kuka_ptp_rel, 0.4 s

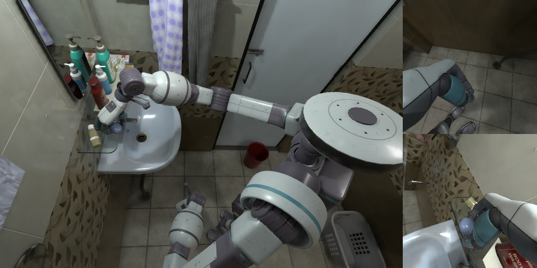R joints 77 0 -51 78 59 -80 -22, 728 257 1177, 17 -2 -98, 19 98 1, 44, tips 22 23 153, 30 86 154, 5 89 154. L joints 27 52 -77 115 15 -69 157, 341 168 640, 10 -54 -83, -23 -83 51, 0, tips 20 -48 153, 25 -64 155, 9 -55 85. Torso joints 556. Base. Camera 161 502 2008, 26 -48 -84, -78 -61 11

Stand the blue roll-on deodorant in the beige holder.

R: PTP_REL {A1 0.74, A2 0.68, A3 3.12, A4 2.71, A5 0.09, A6 -0.47, A7 5.11}
R: GRIP(29.0)
L: PTP_REL {A1 -0.02, A2 -0.04, A3 -0.02, A4 0.03, A5 -0.05, A6 -0.09, A7 0.03}
